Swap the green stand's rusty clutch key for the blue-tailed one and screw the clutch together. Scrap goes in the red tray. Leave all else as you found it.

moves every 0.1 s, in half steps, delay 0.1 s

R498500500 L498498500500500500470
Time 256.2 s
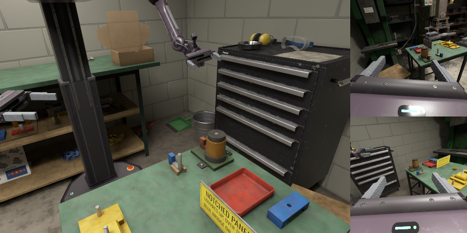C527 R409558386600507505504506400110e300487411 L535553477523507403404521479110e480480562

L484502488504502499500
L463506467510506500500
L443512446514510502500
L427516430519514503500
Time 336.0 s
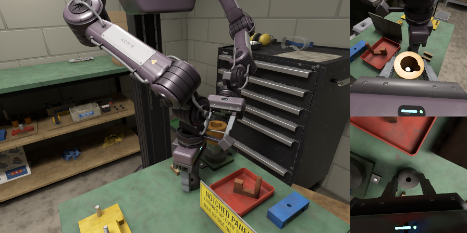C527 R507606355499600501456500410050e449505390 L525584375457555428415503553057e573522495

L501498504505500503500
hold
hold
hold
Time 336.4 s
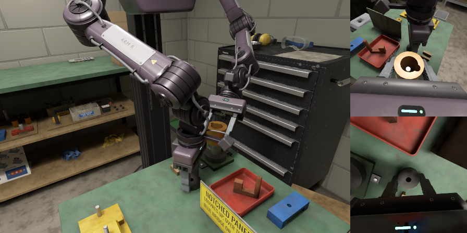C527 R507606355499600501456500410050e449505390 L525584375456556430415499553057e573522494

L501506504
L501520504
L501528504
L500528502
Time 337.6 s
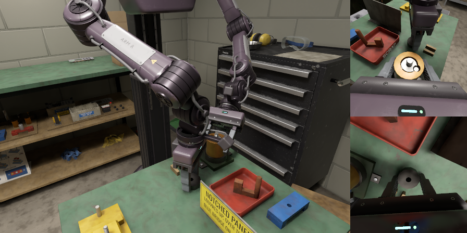C527 R507606355499600501456500410050e449505390 L525594375456556430415499553075e570523491

hold
hold
hold
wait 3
R500482502 L514484524
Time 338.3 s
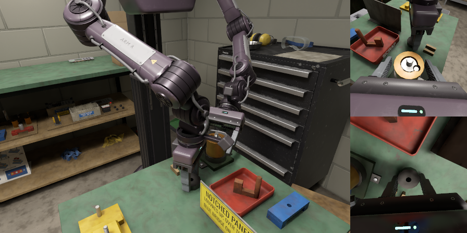C527 R507606355499600501456500410050e449505390 L525595375456556430415499553078e570523491

R501466504498498500500 L528468548
R503442510498484500500 L541462571498500500500
R511426517500466500500 L549464584e543484582
R520426525500440500500 L552472591498500500500
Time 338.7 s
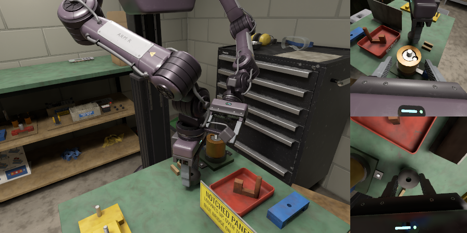C527 R507597356499600500464499407050e445502388 L532589386456556430415500553078e579521506

R528438534502416500500 L552482589496500501500
R530448538502404500500 L544488576
R532454538500402500500e522450470 L535490559
R532462538500402500500e528426461 L519494531
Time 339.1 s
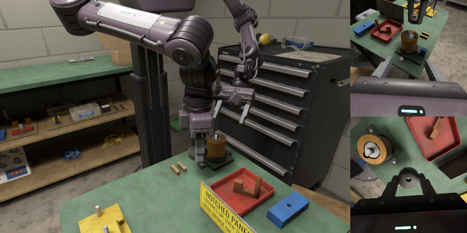C527 R514584363499600500527500404050e446495383 L543585404456555429415500553078e586514522

R528466536500402500500e537416464
R526472537500404500500e542420473
R526478535500408500500e542432483
R519486530502424500500e538464494
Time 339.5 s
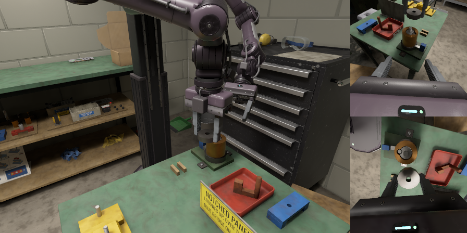C527 R521578371500600499585500447050e454478377 L544584406456555429415500553078e587514523

R516490524500442500500e528482500 L499498504
R515494520500452500500e536460498
R515496522500454500500e563422500
R515500522500450500500e581398512
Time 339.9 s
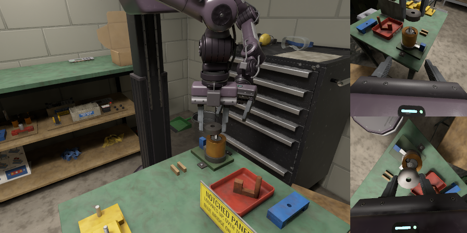C527 R525577376500600499599500489050e462467376 L544584406456555429415500553078e587514523

R515508520500446500500e596400530
R508512515500454500500e585426538
R501512506500476500500e548470525
R494512501
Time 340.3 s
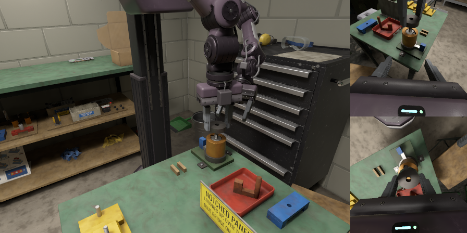C527 R528579379500600499597500525050e479452382 L545584406456555429415500553078e587514523

R494506499
hold
R498498502
hold
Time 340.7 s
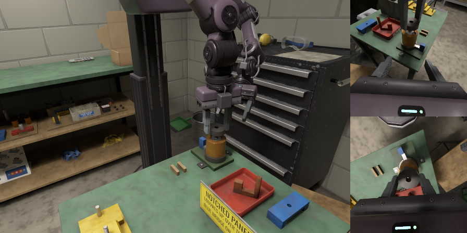C527 R528581379500600500597500525050e479453382 L544584406456555429415500553078e587514523

hold
hold
hold
R496500501
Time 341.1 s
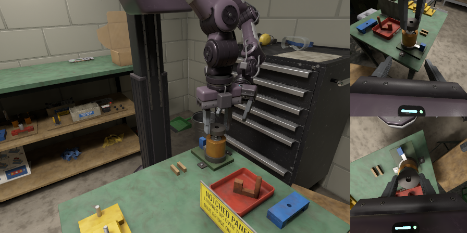C527 R528581379500600500597500525050e479453382 L544584406456555429415500553078e587514523

hold
R498498500
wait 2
R498500500
R498502498
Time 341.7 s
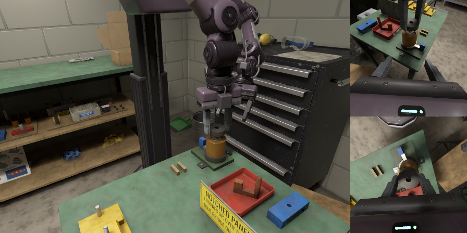C527 R528581379500600500597500525050e479453382 L544584406456555429415500553078e587514523

R498504498
R498506500
R498506500
R498506500
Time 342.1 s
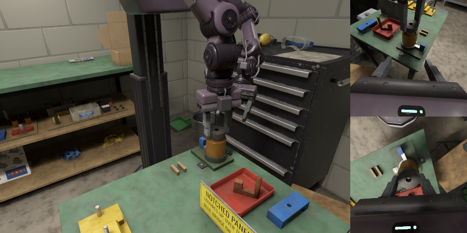C527 R528583379500600500597500525050e479455382 L544584406456555429415500553078e587514523

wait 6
R496498501
hold
hold
R498502500
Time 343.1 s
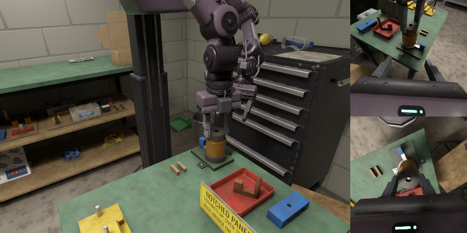C527 R528584379500600500597500525050e479455382 L544584406456555429415500553078e587514523

R498506500498506500500
R498504500500544500500
R498502498500584500500
R498502500500602500500e472542486
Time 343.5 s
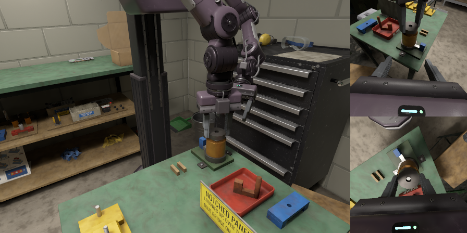C527 R528584379500600500600500493050e477458381 L544584406456555429415500553078e587514523

R498504500500606500500e461554486
R498502500500606500500e464556489
R498502498500606500500
R498502498500606500500
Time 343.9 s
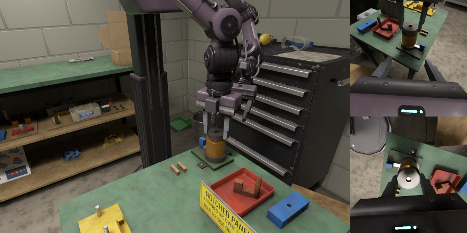C527 R527584379500600500566500424050e469468378 L544584406456555429415500553078e587513523

R498502498500606500500
R498502498500606500500
R498502498500606500500
R498502498500606500500
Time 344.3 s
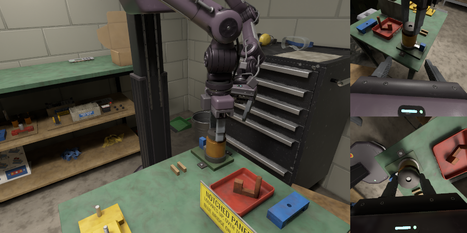C527 R527584379499600500492500400050e465475378 L544584406456555429415500553078e587513523

R500502498500606500500
R500502498500606500500
R500502498500606500500
R500502498500606500500e495520505
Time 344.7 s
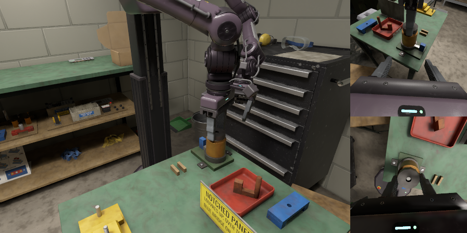C527 R528584380500600501424500435050e462481379 L544584406456555429415500553078e587513523

R499502496500606500500
R497502496500606500500
R497502496500608500500
R497502496500608500500
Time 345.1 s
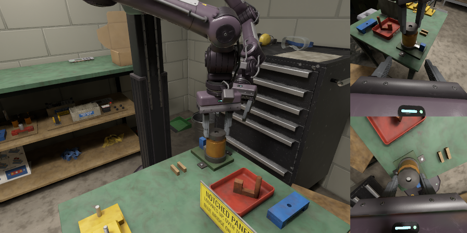C527 R528584380500600501400500509050e460486380 L544584406456555429415500553078e587514523

R497502496500606500500
R497502496500606500500
R497502496500606500500e500520510
R497502496500606500500
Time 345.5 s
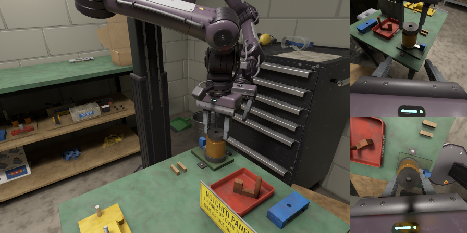C527 R528584380501600501436500577050e458491382 L544584406456555429415500553078e587513523

R497502496500606500500
R495502497500606500500
R495502497500606500500
R495502497500606500500
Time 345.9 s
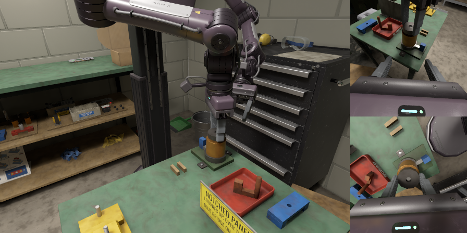C527 R528585379501600500510500600050e456496385 L544584406456555429415500553078e587513523

R495502497500608500500e505506503
R495502497500606500500
R496502499500606500500e505504503
R496502499500606500500
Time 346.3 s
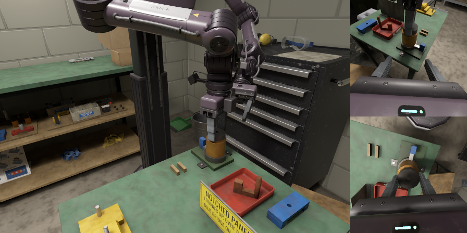C527 R528585379501600499578500563050e456498386 L544584406456555429415500553078e587514523

R496502499500606500500
R496502499500606500500
R496504499500600500513
R496504499500564500500
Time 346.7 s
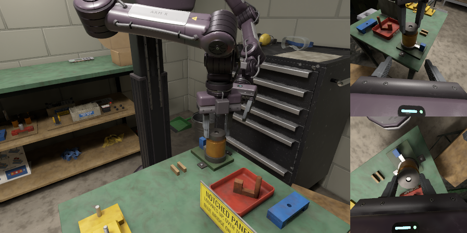C527 R528585379500600499600500491050e456502389 L544584406456555429415500553078e587513523

hold
hold
hold
hold
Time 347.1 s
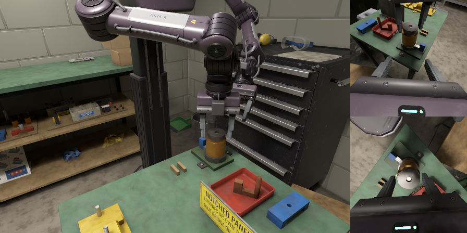C527 R527585378500600499598500481063e456503389 L544584406456555429415500553078e587514523

hold
hold
hold
R498498502500458500500
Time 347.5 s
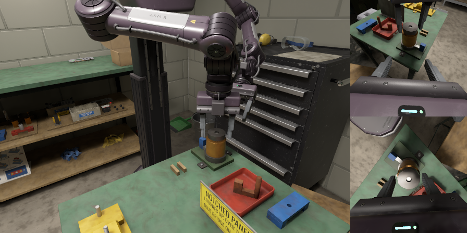C527 R527585379500600499598500481063e456503389 L544584406456555429415500553078e587513523

R500498502500414500500e506478485
R500498500500398500500
R498496500500396500500e507468481
R496498503502396500500e509464478
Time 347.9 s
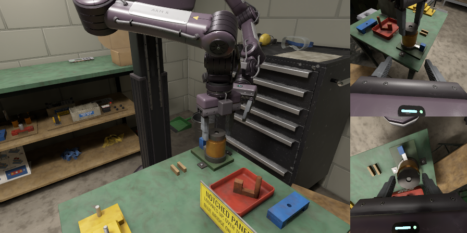C527 R528585379500600499587500550063e456498386 L544584406456555429415500553078e587514523

R498498502500398500500
R498498502500398500500
R498496502500396500500
R498498502500396500500
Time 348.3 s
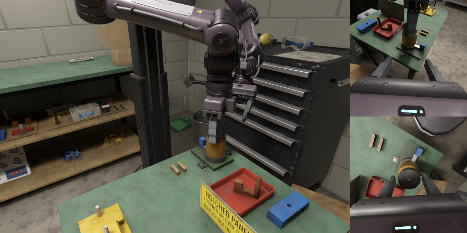C527 R528585379500600500526500596063e457492383 L544584406456555429415500553078e587514523

R498498502500396500500e513472490
R498498502500398500500
R498498500500398500500
R498498502500396500500
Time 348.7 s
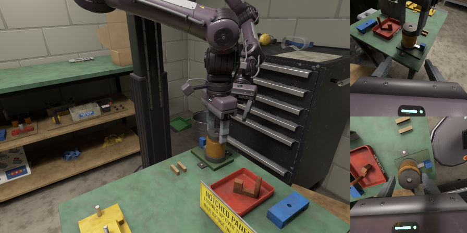C527 R528585379500600500451500587063e459487381 L544584406456555429415500553078e587514523

R498498502500396500500
R498498502500398500500
R498498502500398500500
R498498500500396500500
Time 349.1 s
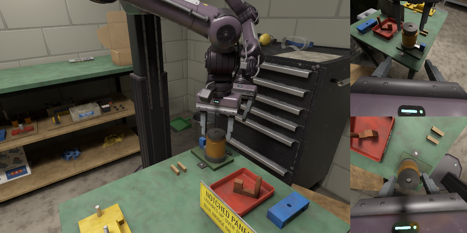C527 R528585379500600500404500527063e462482379 L544584406456555429415500553078e587514523

R498498500500396500500
R496498503500396500500
R498498502502398500500
R498498500502398500500
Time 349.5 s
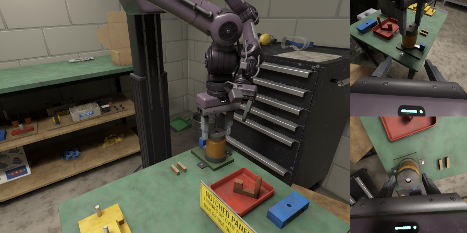C527 R528585379499600501413500450063e465477379 L544584406456555429415500553078e587514523

R498498500500396498500
R498498502500396498500e522468501
R498496502500398500500
R498496502500398500500
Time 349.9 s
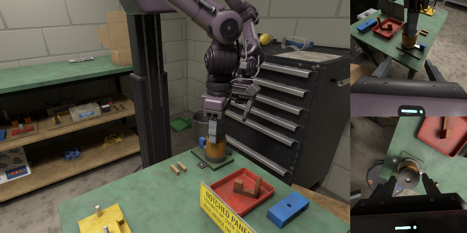C527 R528585379499600500474500404063e469470378 L544584406456555429415500553078e587514523

R498498502500396500500
R498498500500398500500e519482505
R498498500500398500500e507492503
R496498501500396500500e500504500
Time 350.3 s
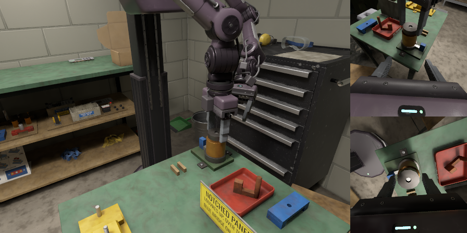C527 R528584379499600499549500413063e472465379 L544584406456555429415500553078e587514523

R496498503500396500500
R498500502500398500500
R500498500500404500500
R498498500500440500500
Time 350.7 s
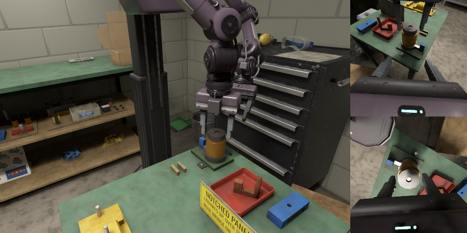C527 R528585379500600499596500472063e475462380 L544584406456555429415500553078e587514523

R498498502502480500500
hold
R498498500500500498460
R498498500500500498460
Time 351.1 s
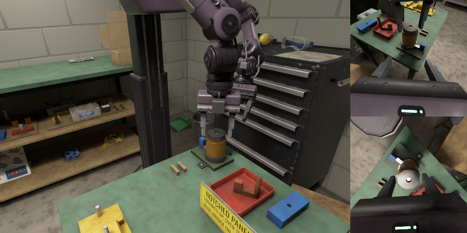C527 R528584379500600499598500481063e475461380 L544584406456555429415500553078e587514523

R498498500500500500460
R498498500500500500460
R498498502500500500490
R498498502500502500490
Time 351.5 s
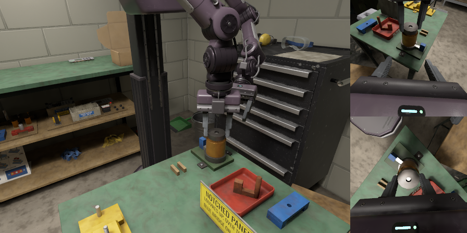C527 R528584379500600499598500481050e475461380 L544584406456555429415500553078e587514523

R498498502500500500490
hold
hold
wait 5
R498498502500544500500
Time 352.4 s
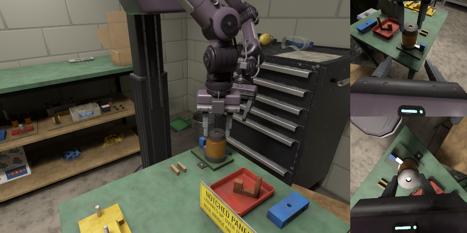C527 R528584379500600500598500481050e475461380 L544584406456555429415500553078e587514523

R498498502500588500500
R498500502500604500500
R498500502500606500500
R498500502500606500500
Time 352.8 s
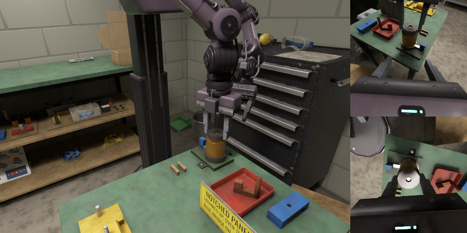C527 R528584379500600499561500421050e470467378 L544584406456555429415500553078e587514523

R498498502500604500500
R498498502500604500500
R498498502500604500500
R498498502500604500500
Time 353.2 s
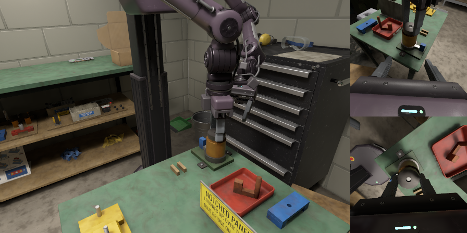C527 R528584379499600500487500401050e466474378 L544584406456555429415500553078e587514523

R498498502500604500500
R498498500500604500500
R498498500500604500500
R498498500500604500500
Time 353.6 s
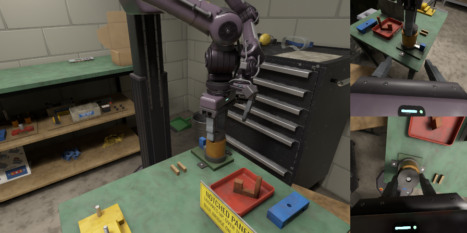C527 R528585379499600500420500440050e462481379 L544584406456555429415500553078e587514523

R498498500500604500500
R498498500500604500500
R498498500500604500500e495520507
R498498500500604500500
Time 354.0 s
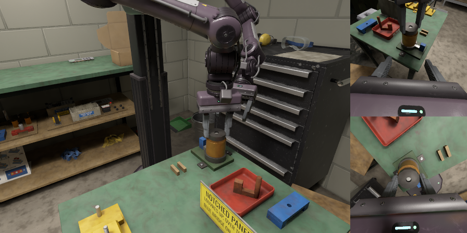C527 R528585379500600501401500514050e460486380 L544584406456555429415500553078e587514523

R498498500500604500500
R498498500500604500500
R498498500500604500500
R498498500500604500500
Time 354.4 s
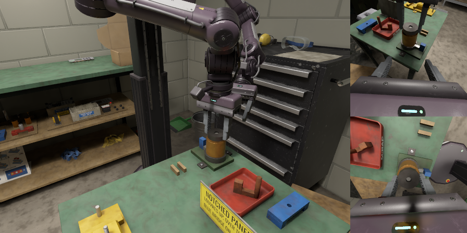C527 R528585379500600501440500580050e458492382 L544584406456555429415500553078e587514523

R498498500500602500500
R496498501500602500500
R496498501500604500500e499514508
R496498501500604500500e504500501
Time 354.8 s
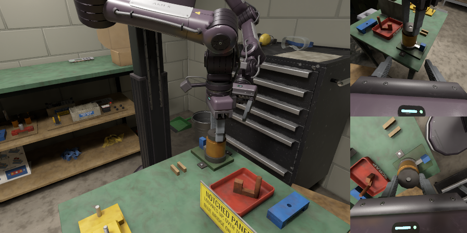C527 R528585379501600500515500599050e456496385 L544584406456555429415500553078e587514523

R496498501500604500500
R496498501500604500500e506500501
R496498503500604500500
R496498503500604500500e505510507
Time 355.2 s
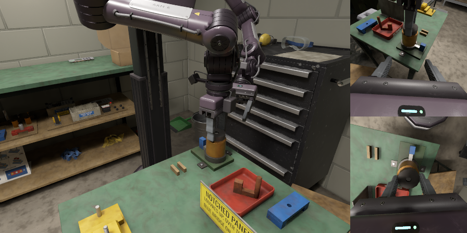C527 R528585379501600500580500559050e456497385 L544584406456555429415500553078e587514523

R496498503500600500500
R496498503500578500500
R496498503500556500500
R498498502500546500500
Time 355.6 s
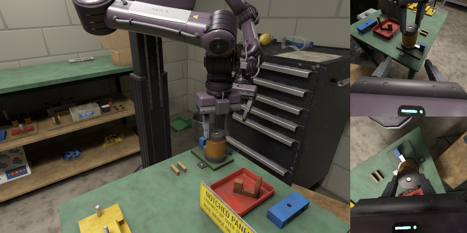C527 R528585379500600499600500503050e456500387 L544584406456555429415500553078e587513523

R498498502500542500500e506518513
R498498502500536500513e504538528
R498498502500520500500
L498498500
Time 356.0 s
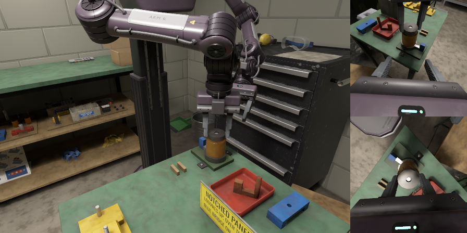C527 R528585379500600499598500478050e455505391 L544584406456555429415500553078e587514523

hold
R498498500500500500500
hold
hold
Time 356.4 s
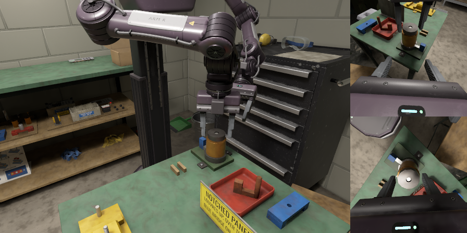C527 R528585379500600499597500478063e456505391 L544584406456555429415500553078e587514523

hold
R496498503500456500500
R498498502500412500500
R500498502500398500500e507468479
R498498502500398500500e509448466
